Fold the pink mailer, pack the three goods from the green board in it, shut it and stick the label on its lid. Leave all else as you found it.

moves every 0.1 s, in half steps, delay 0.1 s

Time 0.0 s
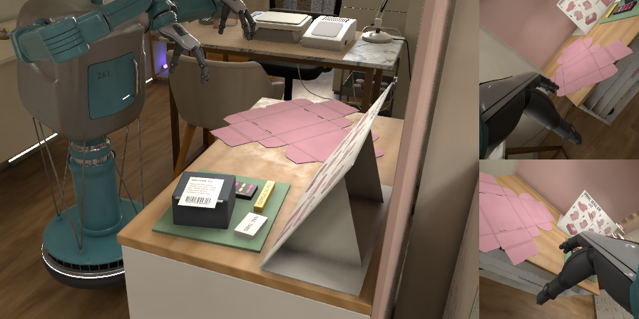C528 R466615599500600500582500442096t515488623i521606624m504606625e397582560 L498611689500600500418500558096t515512623i521394624m504394625e482602765

hold
R498494501e504508502 L498494501
R498478501e507514505 L498478501e502490496
R497460503499500498500e506508511 L497460503499500498500e501478492
R498448501e505498516 L497450503e501468489
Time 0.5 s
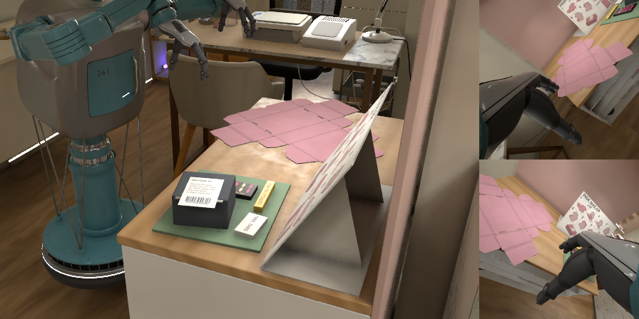C528 R466612599500600500582500442096t515488623i521606624m504606625e398584560 L498608690500600500418500558096t515512623i521394624m504394625e482601765

R498444501e505492519 L498446501e503464485
R502448499e506492521 L502448499e505464483
R502458499e505494519 L503456497e503466487
R502468499e505500519 L503466497e498472491
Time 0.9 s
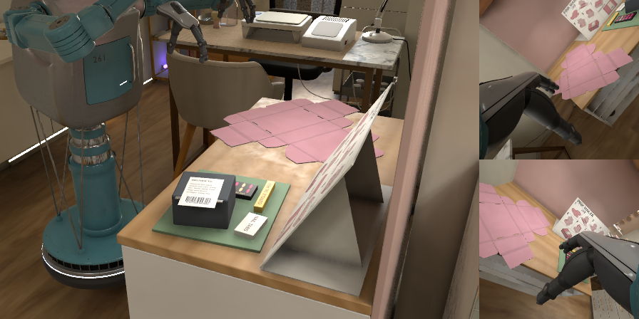C528 R466599599501600500582499442096t515488623i521606624m504606625e399582565 L498595690500600500418501558096t515512623i521394624m504394625e482592762

R502482499501500502500e502510519 L502482499501500502500e493476501
R503496500e502514512 L502496499
R502504499e504512505
hold
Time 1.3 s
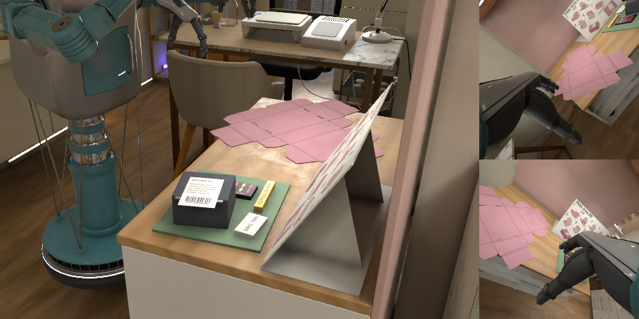C528 R466598599500600500582500442096t515488623i521606624m504606625e400584568 L498593690500600500418499558096t515512623i521394624m504394625e481589762

hold
hold
B503502503
B512508510
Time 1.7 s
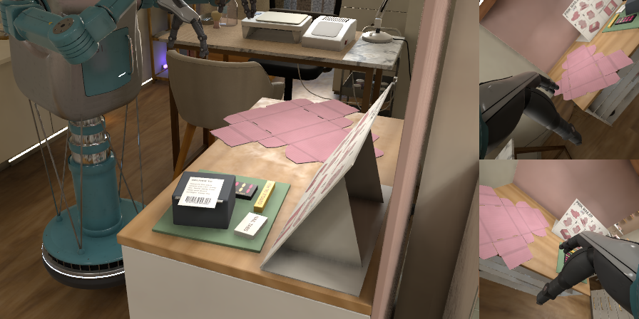C528 R466597599500600500582500442096t515488623i521606624m504606625e401584568 L498593690500600500418500558096t515512623i521394624m504394625e482589762

B524517521
B535525530
B542530537
B545532540
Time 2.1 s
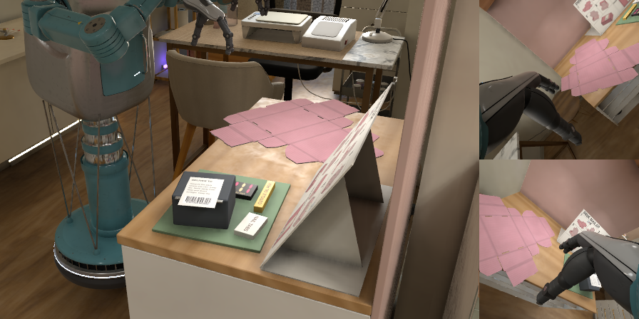C528 R486597606500600500586500448096t515488623i521606624m504606625e419584570 L512593699500600500414500552096t515512623i521394624m504394625e489589768

B544532540
B540529536
B533523529
R497498500 B522515519
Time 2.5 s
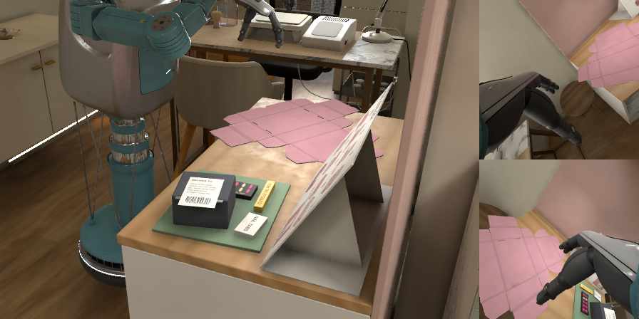C528 R521598624499600500591501459096t515488623i521606624m504606625e463584580 L534594719499600500409500540096t515512623i521394624m504394625e504589786

B510507509
hold
hold
hold
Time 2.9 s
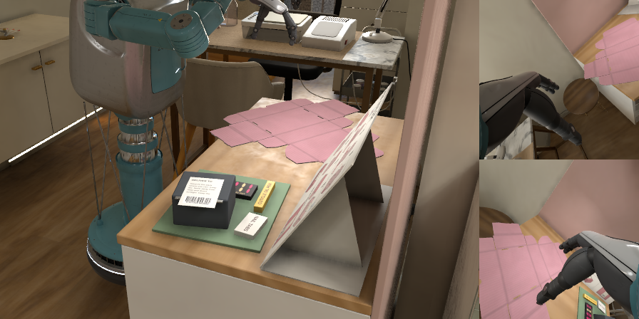C528 R525597626500600500592500461096t515488623i521606624m504606625e467584581 L536593721500600500408500539096t515512623i521394624m504394625e505589788

hold
hold
hold
R499516486499500496500t500501501i500499501m500498500e486502480 L512510483499500498500t500499500i500501500m500502500e506500495
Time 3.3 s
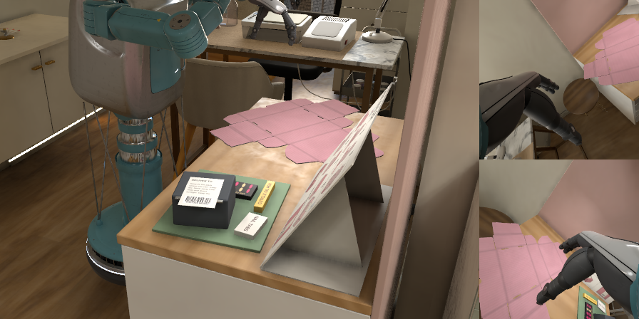C528 R525597626500600500592500461096t515488623i521606624m504606625e467584581 L536593721500600500408500539096t515512623i521394624m504394625e505589788

R496536470496500493500t500507501i500493501m500493500e469504458 L527522463498502494500t500493501i500507501m500507500e514504486
R492558449496498488500t500511501i500488501m500488500e449508438 L543534439495502491500t500488501i500512501m500512500e526518469
R489572436494498487500t500514501i500487501m500488500e436526431 L553542423496502488500t500486501i500513501m500512500
R489582429495498484500t500506500i500495500m500490500e430544436 L558548416494502487500t500494500i500505500m500505500
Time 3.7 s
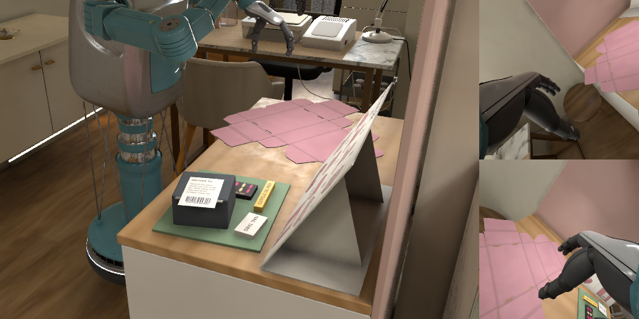C528 R524608616508600497592491462080t515499624i521593626m504595625e457587570 L545600709505600498409506540080t515500624i521406626m504405625e511592781

R490582431495498484500t500505500i500496500m500495500 L560550415493504485500t500495500i500504500m500505500
R490580431495498484500t500504500m500499500 L558550416493504485500t500496500m500502500
R490580431495498484500t500512500i500493500m500497500e422558461 L558550416494502487500t500488500i500507500m500505500
R489582429495498484500t500502500i500499500m500499500e419552468 L560550415493502488500t500498500i500501500m500501500
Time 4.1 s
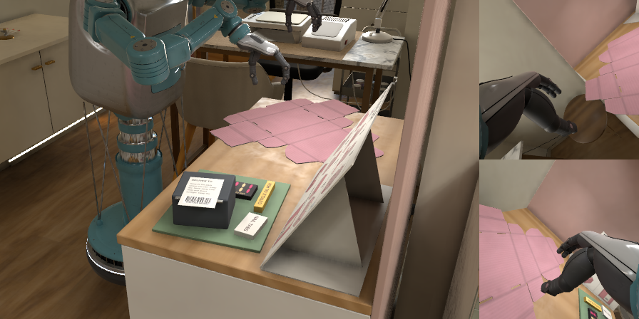C528 R522626601520598492591479464068t515507624i521589626m504590625e441598560 L558610691515599493410516541068t515493624i521411626m504409625e517601768

R490582431495498484500t500498500e420540472 L560550415491504486500t500503500m500501500
R492582437493500485500e430532480 L558550416493504485500
R496582444494500487500t500497500 L558550416493502485500t500503500
R501572458 L561550417493502485500
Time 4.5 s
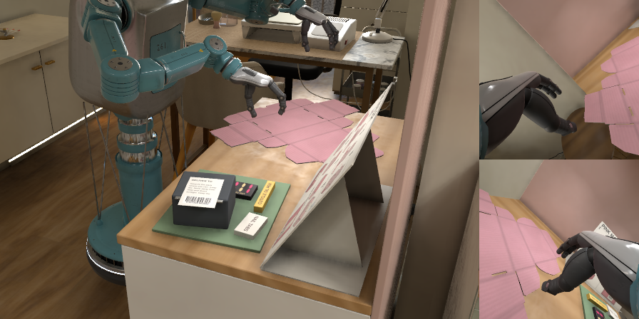C528 R521643587531594488588467466069t515505624i521589626m504589625e426606555 L570621673524596488413527542070t515495625i521411626m504410625e520608755

R504556473 L561550417493504485500
R504528489499500498500 L561550417494504487500
L558550416494502487500
R500500500 L558550416491502486500e499514423
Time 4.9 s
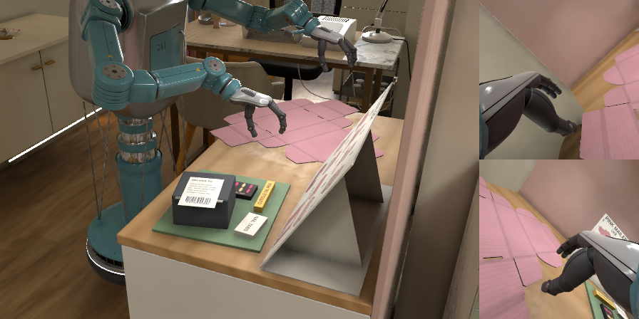C528 R521651583532594488588466466070t515505624i521589626m504589625e424609556 L583631654532593483417536543070t515495625i521411626m504410625e520614739

L560552418491502486500
L558556422494502487500
L550560428496502488500
L535556448495502491500
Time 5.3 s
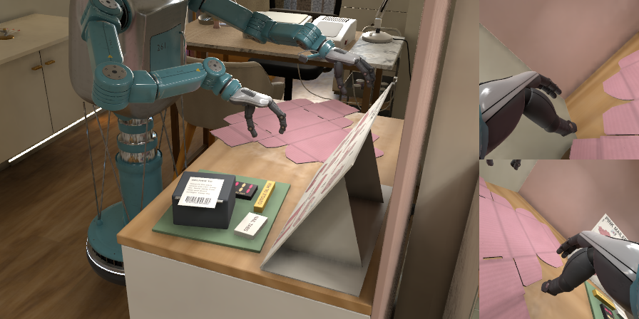C528 R521651583532594487588466466070t515505624i521589626m504589625e424609555 L595643637539589479422545543070t515495625i521411626m504410625e519615720

L520548471
L510530490
L503512497
hold
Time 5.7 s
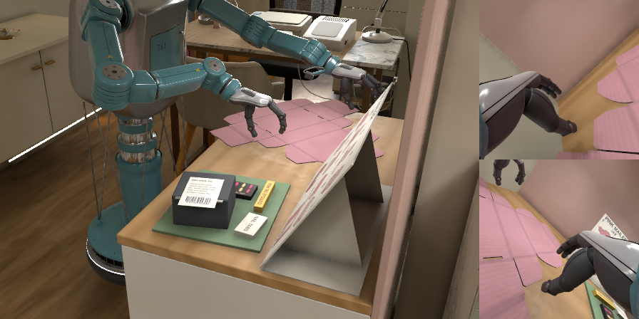C528 R521651583532594488588466466070t515505624i521589626m504589625e424609556 L598649633541588478423547543070t515495625i521411626m504410625e517616714

hold
R501514502 L498512501
R504526502 L498526501
R504532505 L497534500
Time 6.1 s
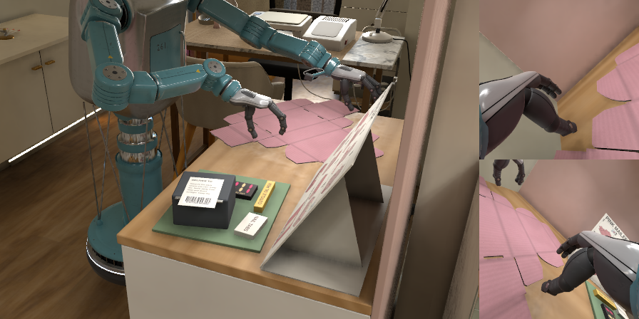C528 R521653584532594488588466466070t515505624i521589626m504589625e424611556 L598652633541588478423547543070t515495625i521411626m504410625e516617713

R504530505 L496530501
R503520513 L487520506
R502508522 L479506509
R500504518500498500500 L475504517
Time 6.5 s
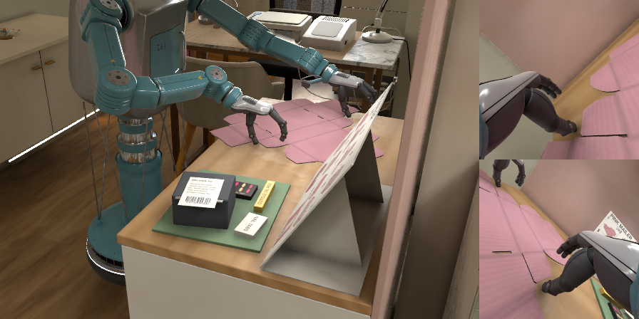C528 R522657586532594488588466466069t514505624i521589626m504589625e425613557 L596656634541588477423547543069t515495625i521411626m504410625e515619714

L478502523
R498504501500498497500t502498500 L475502533501502502500e503514552
R498504501500498497500 L472502538t499503500e501512558
R498504501499496498500t502497500 L467502542e497516559
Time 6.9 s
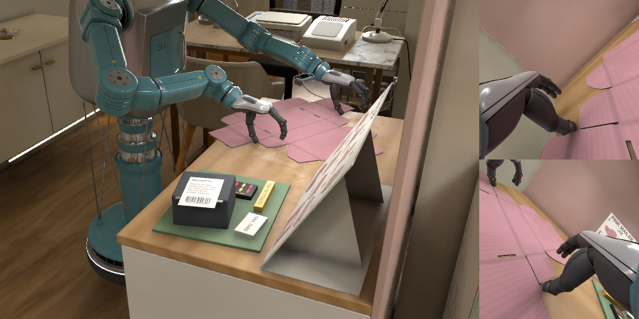C528 R522657587533594488588465468068t514506624i521589626m504589625e425614558 L590656641541588477423547543069t516494625i521411626m504410625e515624726

R497504503499496498500t503497500 L463504543500500503500t499503500
R498504504499496496500t503496500 L458504547
R499502506 L454504548503502503500t499504499
R499504508500496497500 L452504549t499505499
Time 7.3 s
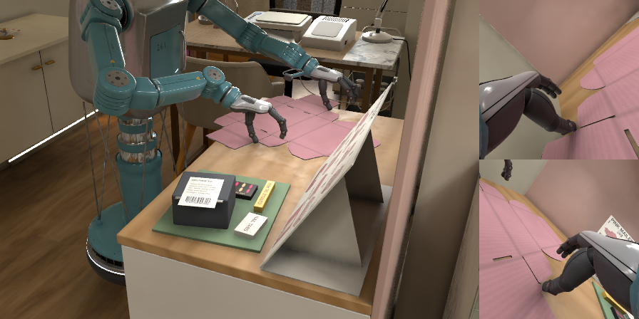C528 R522657588535593488588463470069t515506624i521589626m504589625e424614557 L581656651539589477423545544068t515494625i521411626m504410625e512628739

R500504510499496496500t502496500 L452504549
R500504513499496496500t502496500 L451504548501500502500e485504561
R500504513500496497500 L450504546503502503500t500504500
R503504513500496497500e504500502 L451504545t500504500
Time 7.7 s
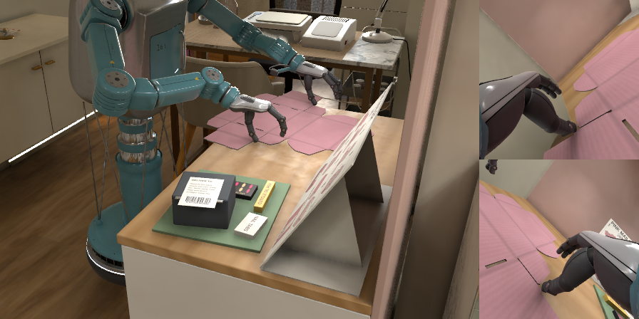C528 R522657589538592489588461473069t515505625i521589626m504589625e424614558 L571656660539590478422544545070t515495624i521411626m504410625e510629749

R501504514497496497500e504500502 L452504542
R501504514t503496500 L455504537
R501504514500498497500 L458504534501500502500
R502506512500498497500 L463504528
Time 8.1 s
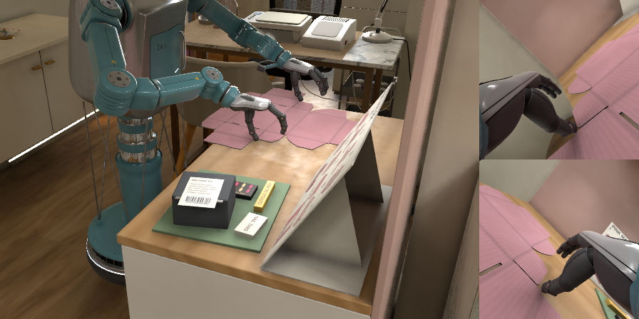C528 R523656592539591489588459476070t514504625i521589626m504589625e424614558 L561657668538590478422544546071t515496624i521411626m504410625e506629760

R500504510500498497500t504497499 L472500523501502502500
R504492502 L490488516
R506480495 L506476508
R504480492t500501500 L510480502t500498500
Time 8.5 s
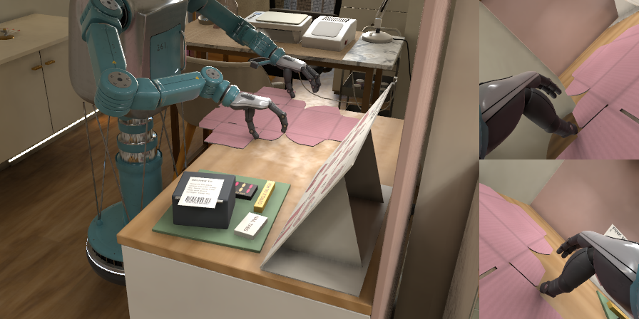C528 R524655593541591489588458477073t518502624i521589626m504589625e425614558 L557655673537591479422542547073t515499624i521411626m504410625e503628766

Rt498502501
R502498499t497503501
hold
Rt499501500 Lt500499500 B498500500
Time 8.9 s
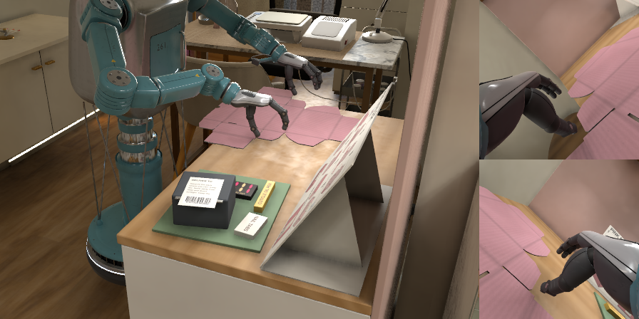C528 R524653592541591489588458477071t516504625i521589626m504589625e425613558 L558653673537591479422542547071t515497624i521411626m504410625e504627766

B490500500
B476501501
B464501502
B460501503
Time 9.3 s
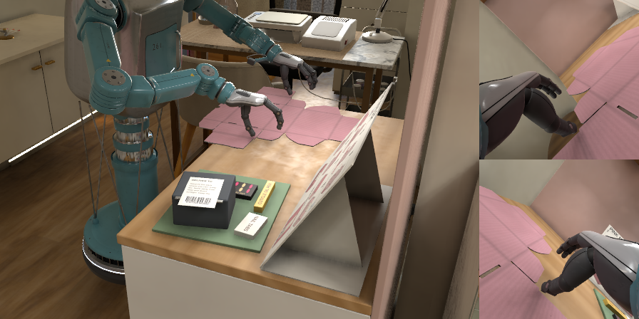C528 R516653596541591490588458477070t515504624i521589626m504589625e417613562 L549653677537591479422542546071t515496624i521411626m504410625e496627770

B467501502
R502502499 B482501501
hold
hold
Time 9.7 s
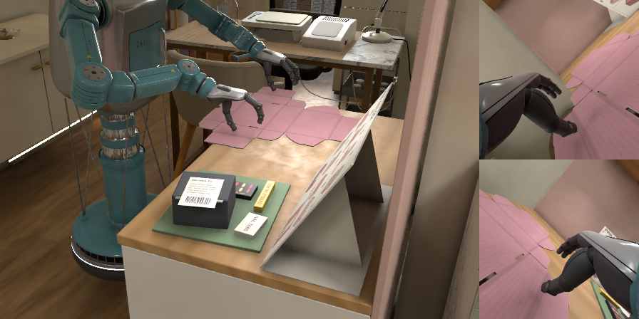C528 R507653601541590490588457477070t515504624i521589626m504589625e408613566 L540653682537590479422543546071t515496624i521411626m504410625e486627775

hold
hold
hold
hold
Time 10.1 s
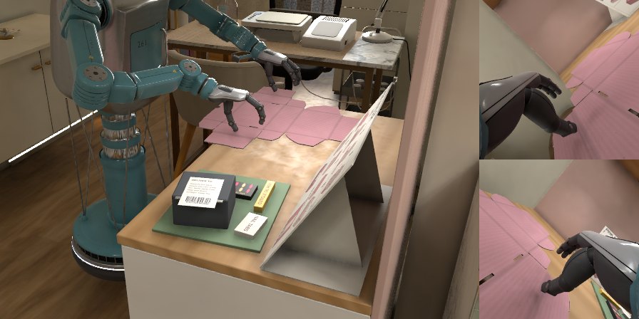C528 R508653601541591490588458477070t515504624i521589626m504589625e409613565 L541653682537591479422542546071t515496624i521411626m504410625e487627775

hold
Re490526510
Re482548520
Re480556526
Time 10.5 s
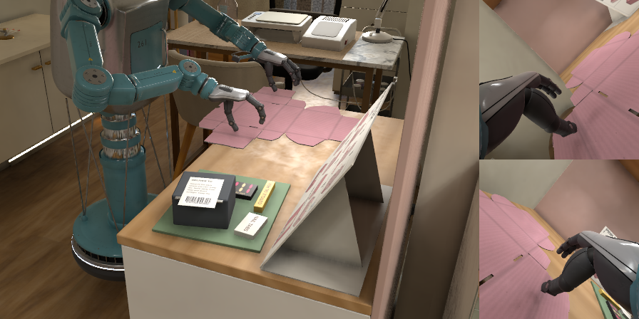C528 R508653601541591490588458477070t515504624i521589626m504589625e407618567 L541653682537591479422542546071t515496624i521411626m504410625e487627775

R500500500e482556528
Re482556532
Re485556538
Re486556543
